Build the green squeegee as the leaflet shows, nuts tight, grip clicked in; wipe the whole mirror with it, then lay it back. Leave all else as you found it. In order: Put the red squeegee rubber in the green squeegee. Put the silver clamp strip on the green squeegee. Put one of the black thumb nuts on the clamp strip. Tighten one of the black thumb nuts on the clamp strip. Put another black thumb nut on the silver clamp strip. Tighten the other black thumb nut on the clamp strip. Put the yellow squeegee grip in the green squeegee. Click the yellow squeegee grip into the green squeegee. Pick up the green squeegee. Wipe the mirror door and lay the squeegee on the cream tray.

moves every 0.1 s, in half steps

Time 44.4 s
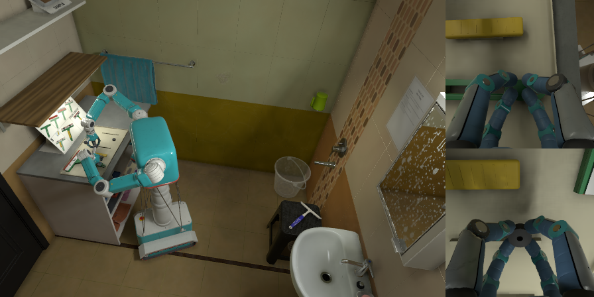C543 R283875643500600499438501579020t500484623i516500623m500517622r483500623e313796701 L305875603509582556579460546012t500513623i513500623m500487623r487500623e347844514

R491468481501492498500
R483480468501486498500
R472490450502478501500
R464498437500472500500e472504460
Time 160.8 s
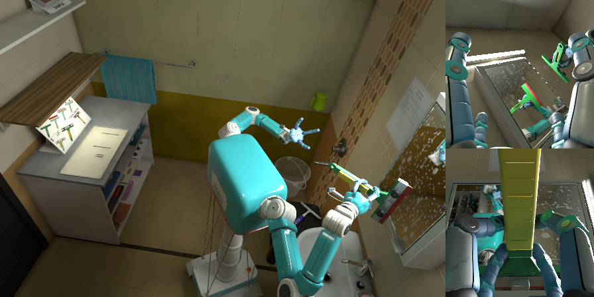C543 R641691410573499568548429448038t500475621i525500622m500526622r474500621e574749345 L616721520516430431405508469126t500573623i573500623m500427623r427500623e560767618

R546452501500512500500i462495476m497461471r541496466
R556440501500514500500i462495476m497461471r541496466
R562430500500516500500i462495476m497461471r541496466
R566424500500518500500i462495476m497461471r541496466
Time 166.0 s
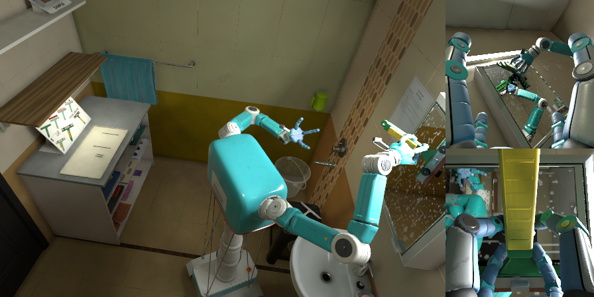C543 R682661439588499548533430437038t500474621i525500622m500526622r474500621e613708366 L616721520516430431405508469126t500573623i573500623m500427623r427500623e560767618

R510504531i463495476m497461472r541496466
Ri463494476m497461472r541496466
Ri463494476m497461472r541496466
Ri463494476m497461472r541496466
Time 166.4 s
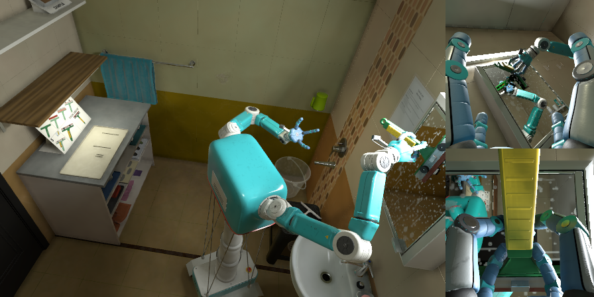C543 R682661441588498548533430437038t500474621i525500622m500526622r474500621e615707368 L615721520516430431405508469126t500573623i573500623m500427623r427500623e560767618

Ri463494476m497461472r541496466
R508504513499496502500i463494476m497461472r541496466
R507506522499494502500i463494476m497461472r541496466
R508506530498494499500i463494476m497461472r541496466
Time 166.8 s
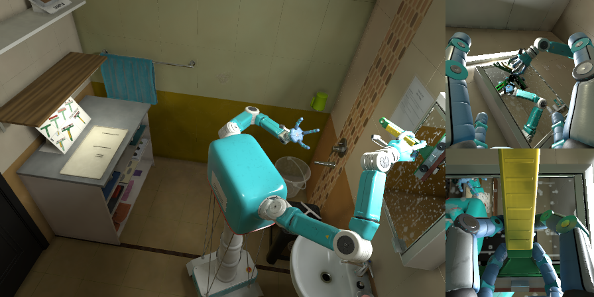C543 R682661442587498550534430438038t500474621i525500622m500526622r474500621e615706368 L615721520516430431405508469126t500573623i573500623m500427623r427500623e560767618

R511506537i463494476m497461472r541496466
R511504537i463494476m497461472r541496466
R512504535i463494476m497461472r541496466
R510504534i463494476m497461472r541496466
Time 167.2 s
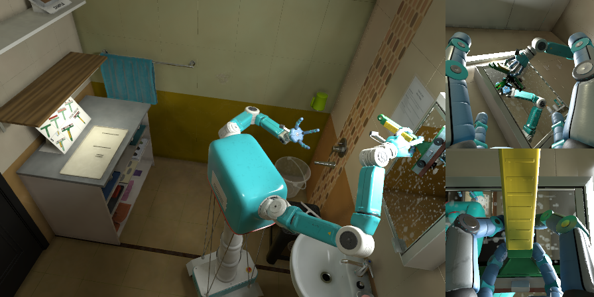C543 R683661448587498550534429438038t500475621i525500622m500526622r474500621e618705371 L615721520516430431405508469126t500573623i573500623m500427623r427500623e560767618

R510504534i463494476m497461472r541496466
R512504535i463494476m497461472r541496466
R512504535i463494476m497461472r541496466
R510504534i463494476m497461472r541496466
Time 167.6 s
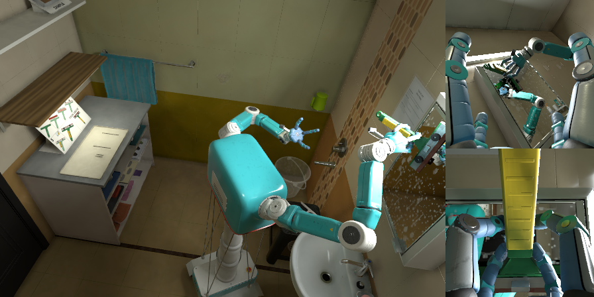C543 R684661454586498550534429438038t500475621i525500622m500526622r474500621e620703375 L615721520516430431405508469126t500573623i573500623m500427623r427500623e560767618

R511504533i463494476m497461472r541496466
R511502533i463494476m497461472r541496466
R512504535i463494476m497461472r541496466
R512504535i463494476m497461472r541495466
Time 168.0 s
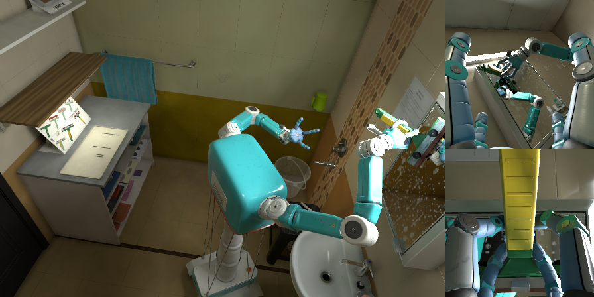C543 R684661459587498550534429438038t500475621i525500622m500526622r474500621e623701379 L615721520516430431405508469126t500573623i573500623m500427623r427500623e560767618

R511504533i463494476m497461472r541495466e493506485
R511504525i463494476m497462472r541495466
Ri463494475m497462472r541495466
R509504509i463494475m497462472r541495466
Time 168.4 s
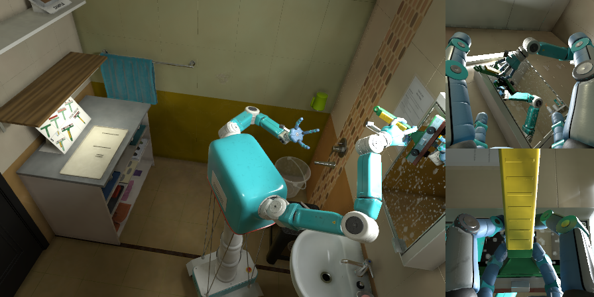C543 R685661463587498550534429438038t500475621i525500622m500526622r474500621e623700382 L615721520516430431405508469126t500573623i573500623m500427623r427500623e560767618

Ri463494475m497462472r541495466
Ri463494475m497462472r541495466
R509502511i463494475m497462472r541495466
R511502523i463494475m497462472r541495466
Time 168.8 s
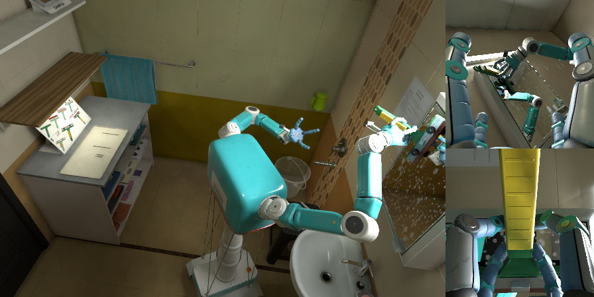C543 R685661463587498550534429438038t500475621i525500622m500526622r474500621e623699382 L615721520516430431405508469126t500573623i573500623m500427623r427500623e560767618

R512504535i463494475m497462472r541495466
R513504544i463494475m497462472r541495466
R515504545i463494475m497462472r541495466
R513504544i463494475m497462472r541495466
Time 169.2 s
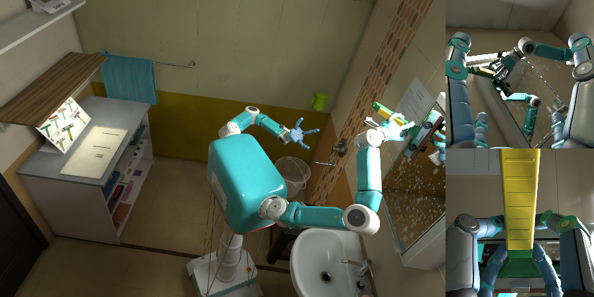C543 R686661471587498550534429438038t500475621i525500622m500526622r474500621e626698387 L615721520516430431405508469126t500573623i573500623m500427623r427500623e560767618

R514504542i463494475m497462472r541495466
R514504542i463494475m497462472r541495466
R513504544i463494475m497462472r541495466
R515504545i463494476m497462473r541495467
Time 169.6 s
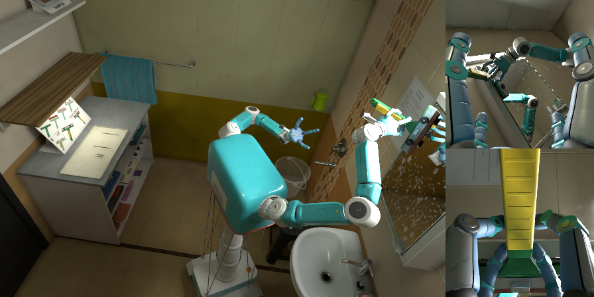C543 R687661479587498550534429438038t500475621i525500622m500526622r474500621e628696394 L615721520516430431405508469126t500573623i573500623m500427623r427500623e560767618

R513502544i463494476m497462473r541495467
R514502542i463494476m497462473r541495467
R513502541i463494476m497462473r541495467
R511504537t500530482i463494475m497462472r541495467
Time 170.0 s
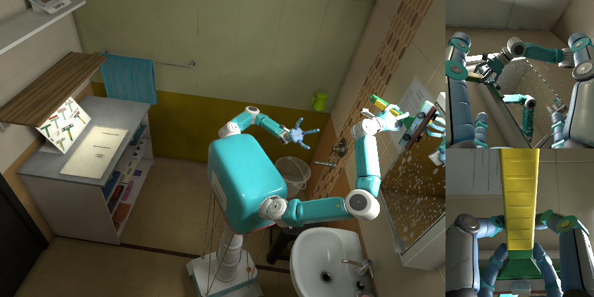C543 R688661485587498550534429438038t500475621i526500622m500526622r474500621e630694401 L615721520516430431405508469126t500573623i573500623m500427623r427500623e560767618

R511504530i463494475m497462473r540495467
Rt500529483i462494475m497462473r540495467
Ri462494475m497462473r540495467
Ri462494475m497462473r540495467
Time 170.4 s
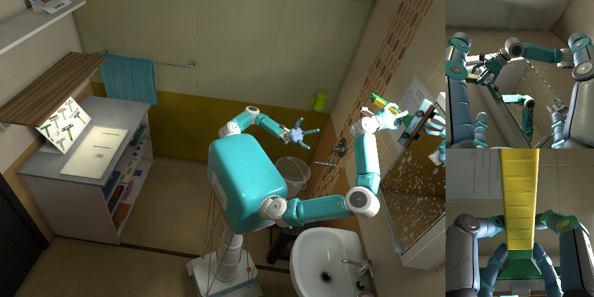C543 R689662489586498550535429438038t500475621i526500622m500526622r474500621e631694403 L615721520516430431405508469126t500573623i573500623m500427623r427500623e560767618

Ri462494475m497462473r540495467
R500500507i462494475m497462473r540495468
R485500511i462494475m497462473r540495468
R467500511i462494475m497462473r540495467
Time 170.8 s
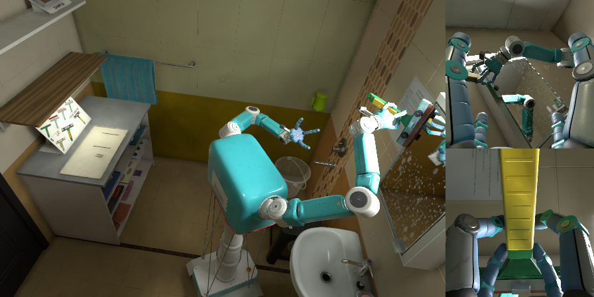C543 R688662489586498550535429438038t500475621i526500622m500526622r474500621e631694403 L616721520516430431405508469126t500573623i573500623m500427623r427500623e560767618

R454500502t500528484i462494475m497462473r540495468
R457498474i462494475m497462473r540495468e476512427
R470500435t500528483i462494475m497462473r540495467e470524398
R484502405i462494475m497462473r540495468e465540380
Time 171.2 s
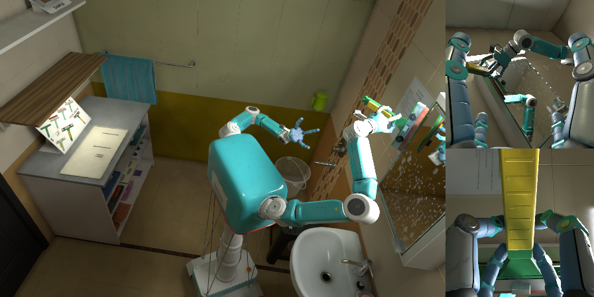C543 R678661479586498551535429439038t500475621i526500622m500526622r474500621e627694395 L616721521516430431405508469126t500573623i573500623m500427623r427500623e560767618

R489502394i462494475m497462473r540495468e459548378 L502502504
R490502397i462494475m497462473r540495468
R487500400i462494475m497462473r540495468
R486502399i462494475m497462473r540495468
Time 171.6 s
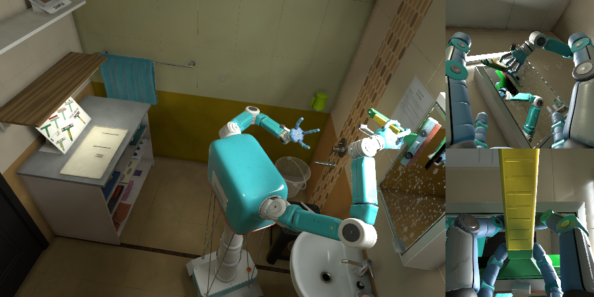C543 R676661455586498551535429439038t500475621i526500622m500526622r474500621e619701376 L616721521516430431405508470126t500573623i573500623m500427623r427500623e560767618

R486502395i462494475m497462473r540495468
R488502396i462494475m497462473r540495468
R489502399i462494475m497462473r540495468
R489502401i462494475m497462473r540495468
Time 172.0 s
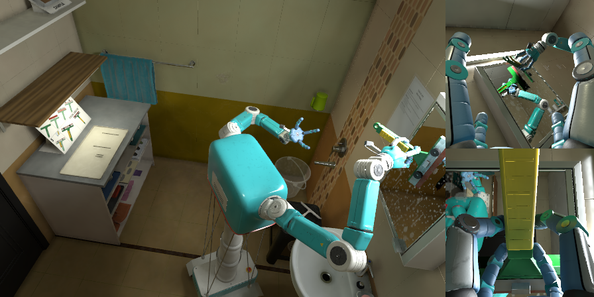C543 R673662431586498551535429439038t500475621i526500622m500526622r474500621e609711362 L616721520516430431405508470126t500573623i573500623m500427623r427500623e560767618

R489500401i462494475m497462473r540495468
R489500409i462494475m497462473r540495468
R490502424i462494475m497462473r540495468
R493502444i462494474m497462473r540495468
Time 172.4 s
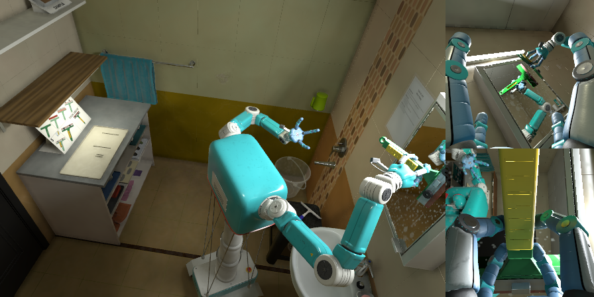C543 R670661411586498551534429438038t500475621i526500622m500526622r474500621e599719354 L616721520516430431405508470126t500573623i573500623m500427623r427500623e560767618

R498502464i462494474m497462473r540495468
R500502483i462494474m497462473r540495468
R502500497499500502500i462494474m497462473r540495468
Ri462494474m497462473r540495468
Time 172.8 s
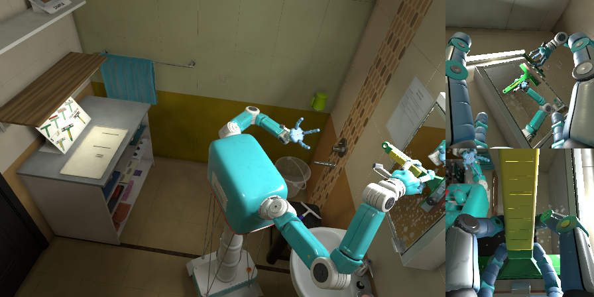C543 R670662406586498551535429439038t500475621i526500622m500526622r474500621e597721352 L616721520516430431405508469126t500573623i573500623m500427623r427500623e560767618

Ri462494474m497462473r540495468
Ri462494474m497462473r540495468
Ri462494474m497462473r540495468
Ri462494474m497462473r540495468
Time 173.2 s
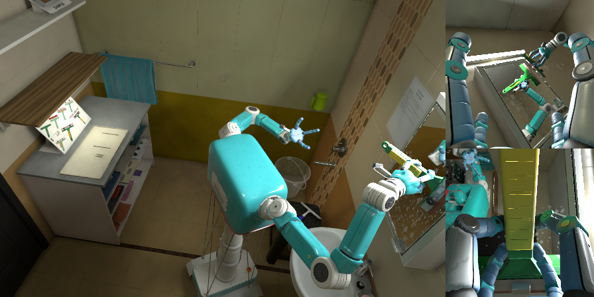C543 R670662406586498551535429439038t500475621i526500622m500526622r474500621e597721352 L616721520516430431405508469126t500573623i573500623m500427623r427500623e560767618

R499502509498496499500i462494474m497462473r540495468
R499500509498492499500i462494474m497462473r540495468
R513500506499494502500i462494474m497462473r540495468
R528502505499496502500i462494474m497462474r540495468
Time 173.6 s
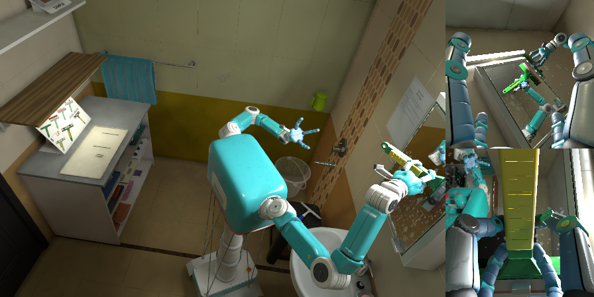C543 R670661406584498554537429440038t500475621i526500622m500526622r474500621e597721352 L615721520516430431405508470126t500573623i573500623m500427623r427500623e560767618

R534502507i462494474m497462474r540495468
R533500506i462494474m497462473r540495468
R526502509i462494474m497462473r540495468
R519502511i462494474m497462474r540495469
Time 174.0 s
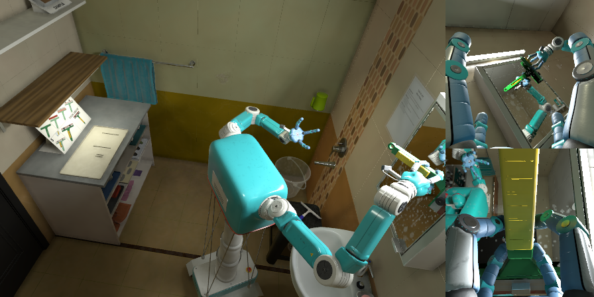C543 R677662406584498555538429440038t500475621i526500622m500526622r474500621e599720353 L616721520516430431405508469126t500573623i573500623m500427623r427500623e560767618

R513500519t500529483i462494474m497462474r540495469
R510500524t500529482i462494474m497462474r540495469
R508502523i462494474m497462474r540495469
Ri462494474m497462474r540495469
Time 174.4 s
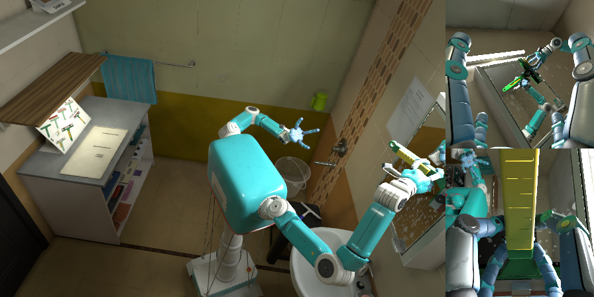C543 R678661408584498554537429440038t500475621i526500622m500526622r474500621e600719354 L615721520516430431405508469126t500573623i573500623m500427623r427500623e560767618

Ri462494474m497462474r540495469
Ri462494474m497462474r540495469
Ri462494474m497462474r540495469
R508502520i462494474m497462474r540495469
